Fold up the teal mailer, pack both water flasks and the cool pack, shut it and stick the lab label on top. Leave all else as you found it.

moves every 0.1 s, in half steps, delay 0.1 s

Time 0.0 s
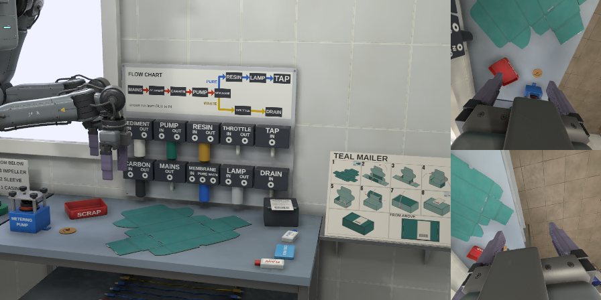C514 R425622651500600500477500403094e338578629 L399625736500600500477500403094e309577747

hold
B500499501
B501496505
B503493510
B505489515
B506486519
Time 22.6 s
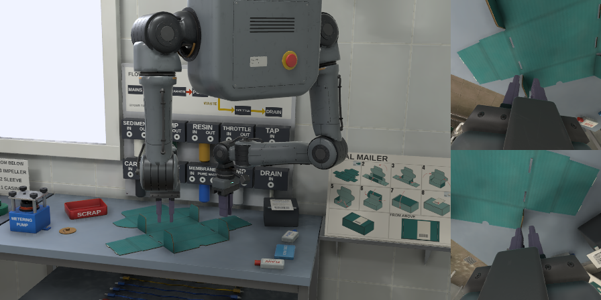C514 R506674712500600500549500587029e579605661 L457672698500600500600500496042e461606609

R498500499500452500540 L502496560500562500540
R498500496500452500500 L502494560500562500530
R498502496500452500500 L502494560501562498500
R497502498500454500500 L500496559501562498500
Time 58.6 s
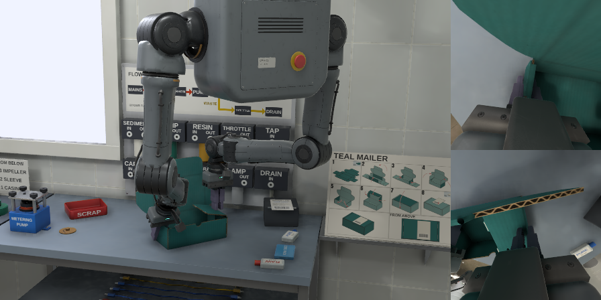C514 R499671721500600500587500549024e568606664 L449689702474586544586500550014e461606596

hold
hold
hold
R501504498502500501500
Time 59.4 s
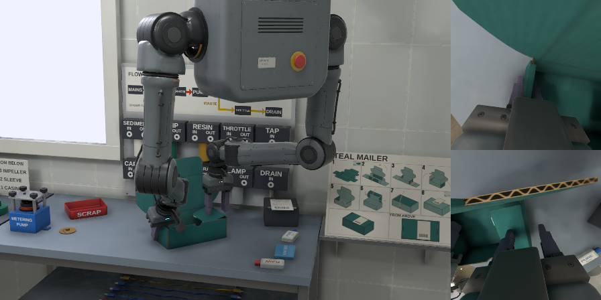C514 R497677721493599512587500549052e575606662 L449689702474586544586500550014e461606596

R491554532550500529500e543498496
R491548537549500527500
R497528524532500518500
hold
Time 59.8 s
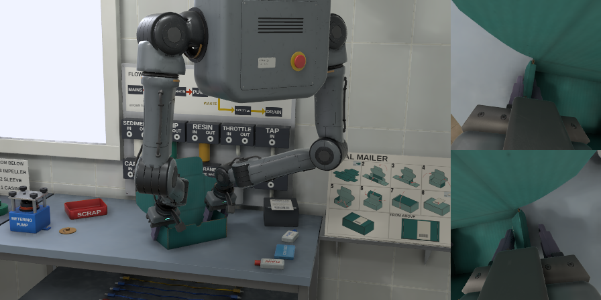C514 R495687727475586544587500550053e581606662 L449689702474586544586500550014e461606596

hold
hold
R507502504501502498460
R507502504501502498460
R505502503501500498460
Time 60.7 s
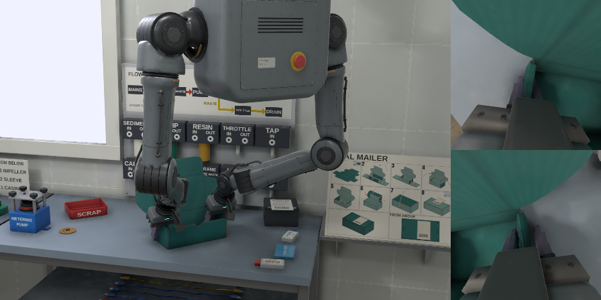C514 R494688727473585545586501550021e581606662 L449689702475586544587500550014e461606596

hold
R511500509504502498493
hold
hold
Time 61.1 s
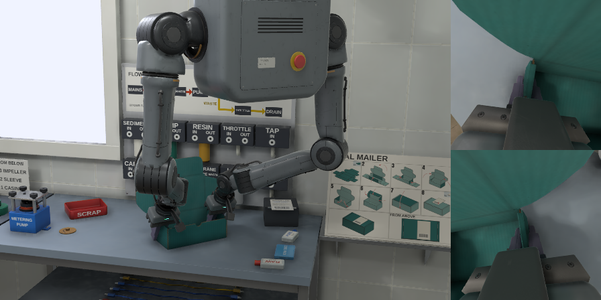C514 R494688727473585545587501550015e581606662 L449689702475586544587500550014e461606596

hold
hold
hold
R508502505
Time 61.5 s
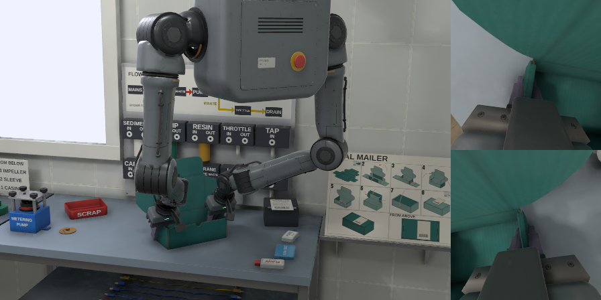C514 R494688728474585546587500549014e581606662 L449689702475586544587500550014e461606596

R508508505
R508514505
R508524505500500500506
R508532505 L501520498
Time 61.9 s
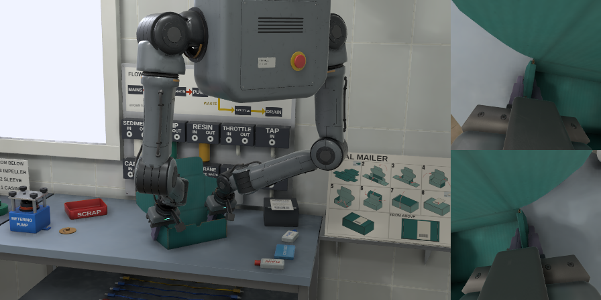C514 R494688728473585546587501549014e580606662 L449689702475586544587500550014e461606596

R508538505 L506528502
R508538505 L509532501505502503500
hold
hold
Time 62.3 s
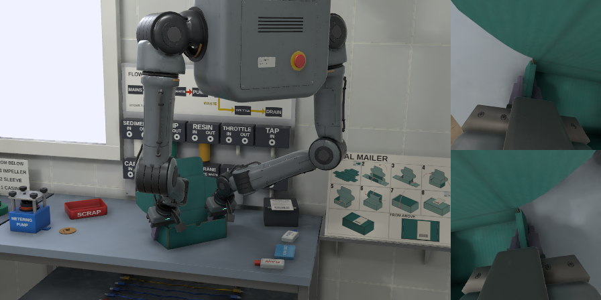C514 R495690728474586544587501549014e580606662 L449689702475586544587500550014e461606596

hold
R506526506 L507526500
R507518507 L507520500
R507514507 L506516502
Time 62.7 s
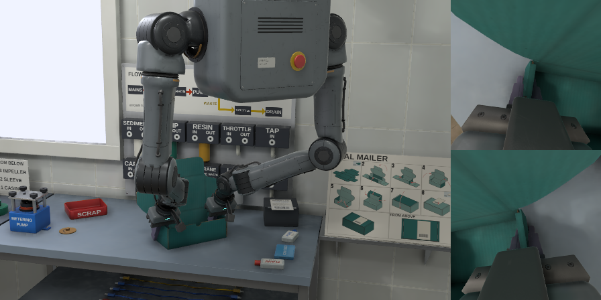C514 R495690727474586544587501549014e580606662 L449689702475586544587500550014e461606596

hold
R506512506
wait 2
R506514506506500502526 L506516502505502503526
hold
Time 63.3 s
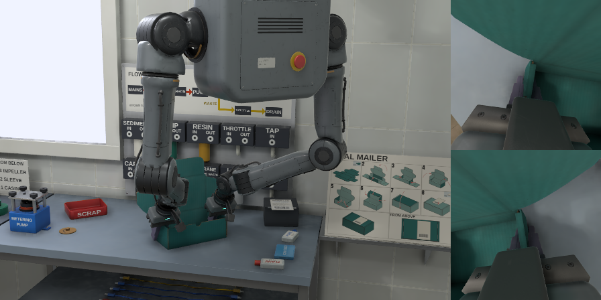C514 R495690728475586544587500549014e580606662 L449689702474586544587500550014e461606596

hold
hold
hold
R506514506
hold
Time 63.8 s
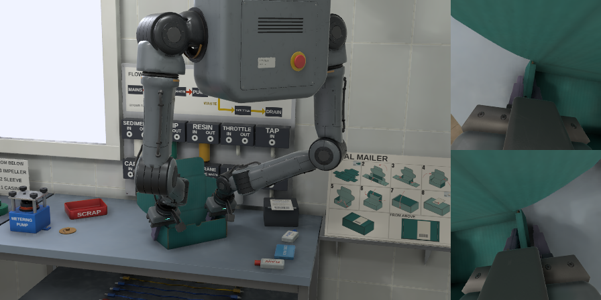C514 R495689728474586544587500549040e580606662 L449689702475586544587500550025e461606596

hold
hold
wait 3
R504506505 L504506498
R501488503 L499488497
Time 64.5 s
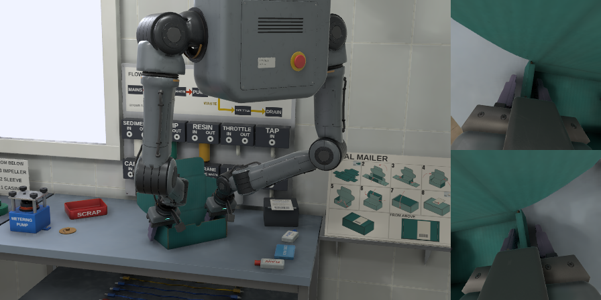C514 R495689728474586544587500549040e580606662 L449689702475586545587500549040e461606595

R499480502 L498482496
hold
R498496499 L497496501
hold
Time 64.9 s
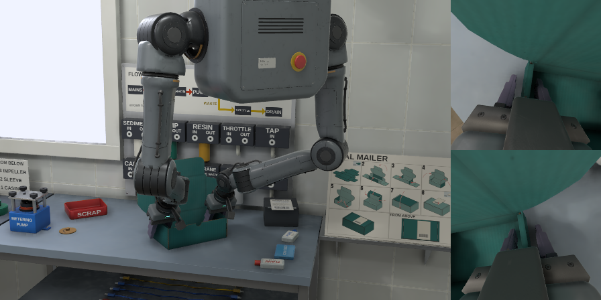C514 R494686728474585546587500549040e581606662 L449687702474585546587500549040e460606594

L500500500
R503488495487500494522 L505482489
R510462485463500479500 L518448468
R513440475448500470500 L524426454
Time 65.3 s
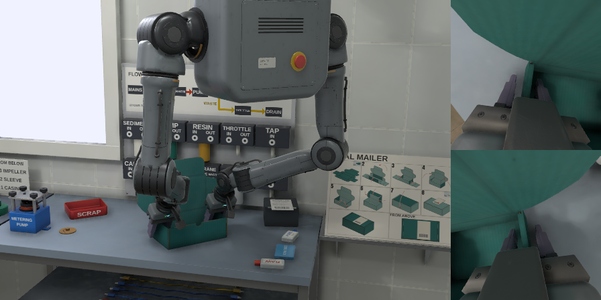C514 R495684727477589539587500549040e580606662 L450683700474585546587500549040e460606589

R514430471442500468500 L520420449501502498500
R522438457452496472500 L499430452502512497500
R533458436470490481500 L466444457504526498500
R545478422485486490500 L445454460506536499500
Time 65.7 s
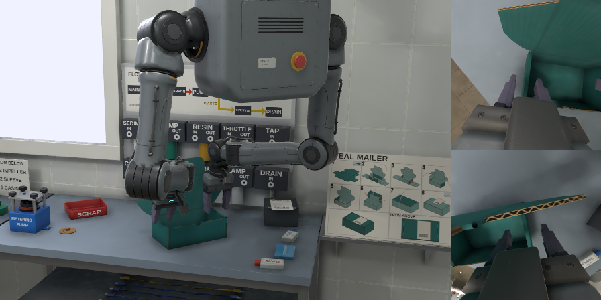C514 R499670719497600505586500551062e573606661 L452667690478585549590498543040e455602573

R547490418493484496500 L440458464507540497500e452466434
R545494422498482499500 L442460468507542497500e420462454
R544502419500476500500 L445462482504550498500e401464487
R548512412500468500500 L450466497500558500500e399472521
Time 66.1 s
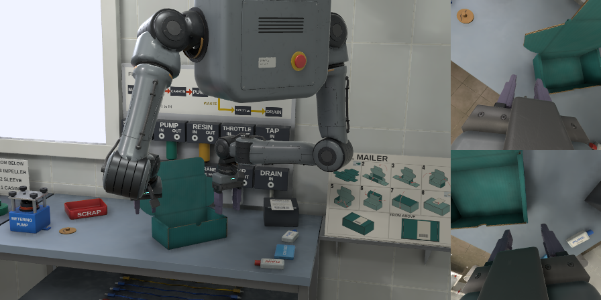C514 R509668701500600500578500562062e588604652 L439657682495582557599496513040e439594563

R553518413498464499500 L459470512496562502500
R553520413498460499500 L467476522495564504500
R549520411500458500500 L472478530495564504500
R549522411500460500500 L473480532495564504500
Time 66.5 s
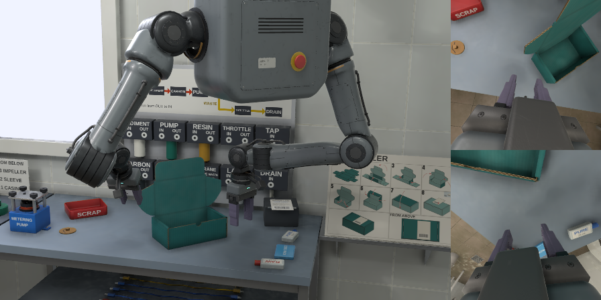C514 R521671681500600500557500582062e606599649 L431651685519584551594499467040e420590577

R551522412500460500500 L474480533494564506500
R548522412500458500500 L474480533494564506500e434458605
R548522412500458500500 L475480532494562506500e429440604
R546520416497462501500 L472480530496558507500e437432600
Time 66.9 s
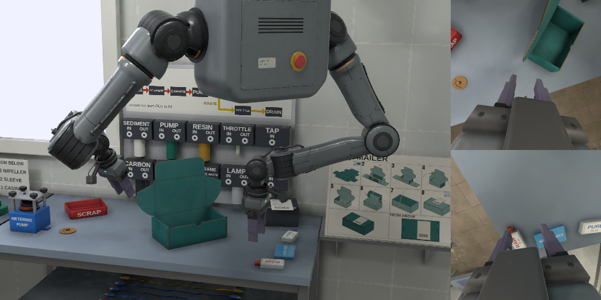C514 R532676662500600501529499596062e619592662 L426647692537586534568500427040e406581599

R532514445497476501500 L481486519497538505500e465454567
R514506478
hold
L500500500500500500500
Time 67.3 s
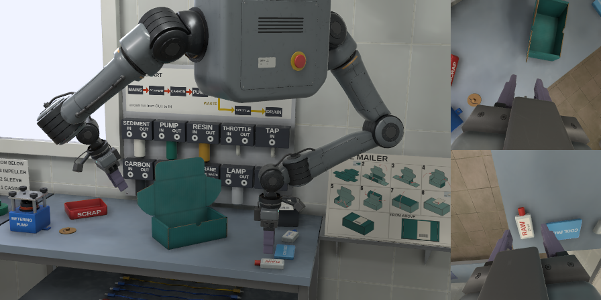C514 R538678652500600500514500599062e621591667 L422644695541588524550500413040e401575607

L499500502
hold
hold
hold
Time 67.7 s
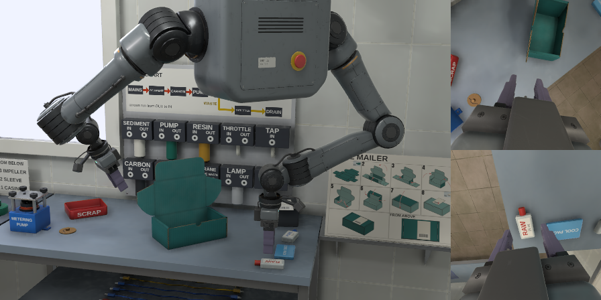C514 R537678652500600500515500599062e621591667 L422644695541588524550500413040e401575607

L499500502
L498500503
hold
hold
hold
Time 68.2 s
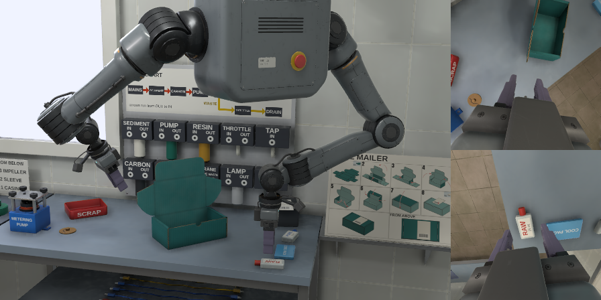C514 R537678652500600500515500599062e621591667 L422644696541588524550500413040e401575608

R501518498
R502538497
R502542497
R501538498
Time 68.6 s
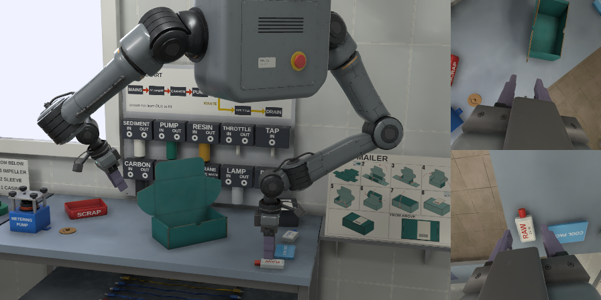C514 R538685652500600500515500599062e619592665 L422644695541588524550500413040e401575608

R500538500
R499534502
R500520500
R500506500
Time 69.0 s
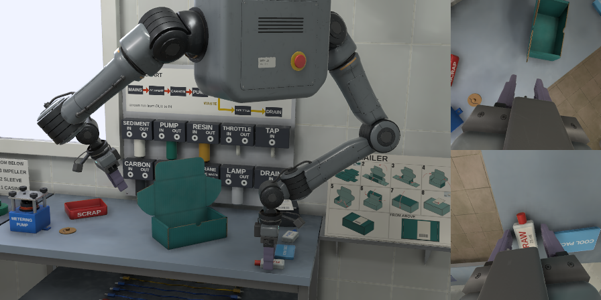C514 R538691652500600500515500599062e617593663 L422644696541588524550500413040e401575608

hold
hold
R500500500500500500474
hold
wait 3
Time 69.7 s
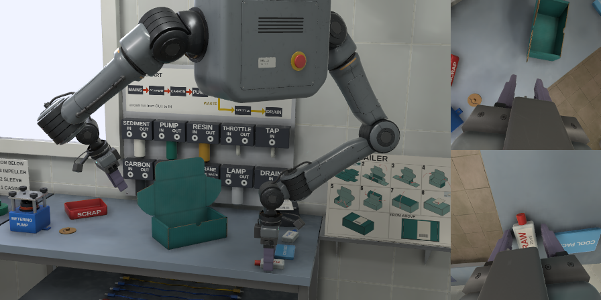C514 R538692652500600500515500599051e617593663 L422644696541588524550500413040e401575608

hold
hold
Re498502515
R500500500500500500495e496502528
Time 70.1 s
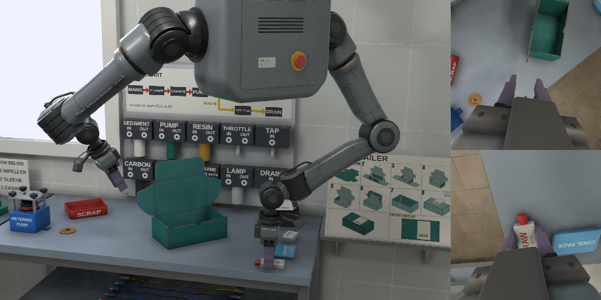C514 R538692652500600500515500599039e617594665 L422644695541588524550500413040e401575608

R499492502e497500531
R500454500
R497414501
R480408513501508498500
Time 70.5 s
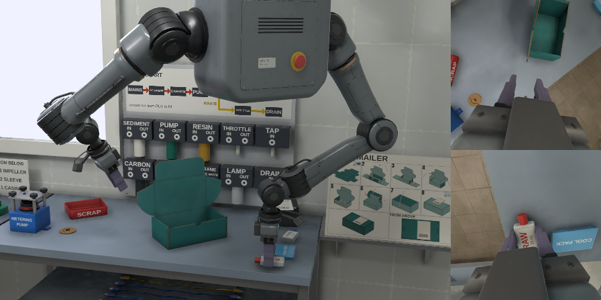C514 R537685652499600500515500599039e619591670 L422644696541588524550500413040e401575608

R455424531501520498500
R429454545500530500500
R415480553500536500500
R409490558500538500500
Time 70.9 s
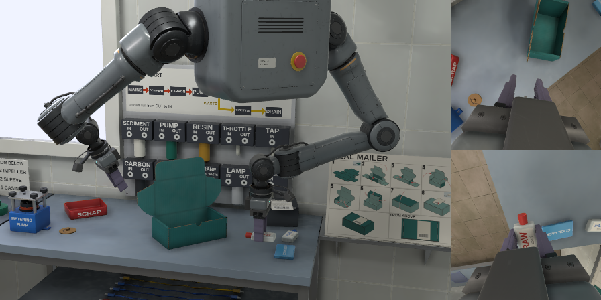C514 R526671659500600500531500595039e612596661 L422644695541588524550500413040e401575608

R408492563500538500500
R411492562500538500500
R410490559502538501500
R410490559502538501500
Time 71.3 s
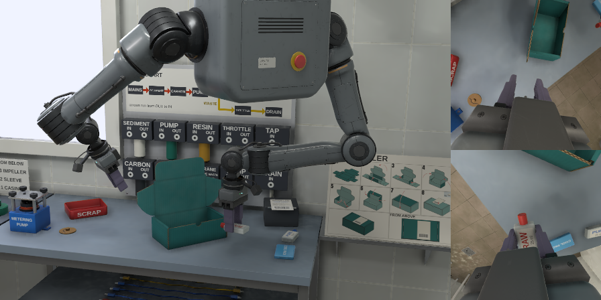C514 R506669672500600499557500582039e592604657 L422644695541588524550500413040e401575608

R409492561500538500500
R410494559500534500500
R410498559502530501500
R412504560502524501500
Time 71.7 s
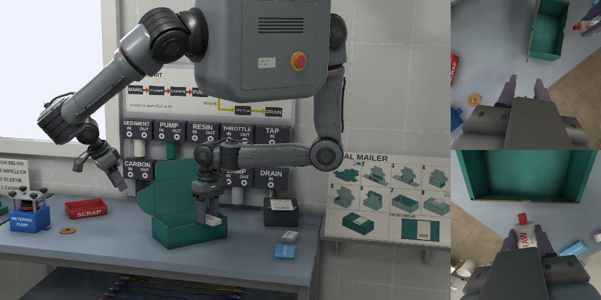C514 R486668686500600500577500563039e570606662 L422644695541588524550500413040e401575608

R410510559500518500500
R410512559500514500500
R417510556502514501500 L500500500
R450506535
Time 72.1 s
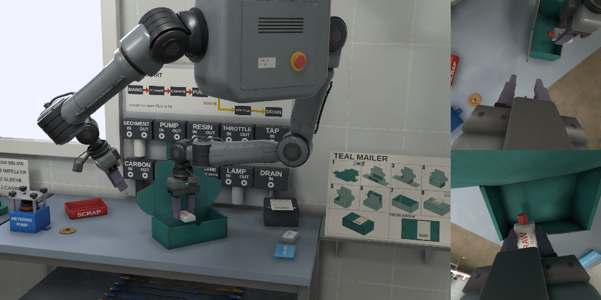C514 R467670699500600500585500552039e548602668 L422644696541588524550500413040e401575608

hold
R503502499500500500500
hold
hold
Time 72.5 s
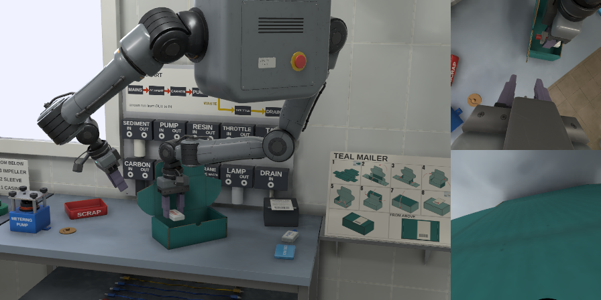C514 R463671701500600500587500550039e545602669 L422645695541588524550500413040e401575608

hold
hold
hold
R502500501
hold
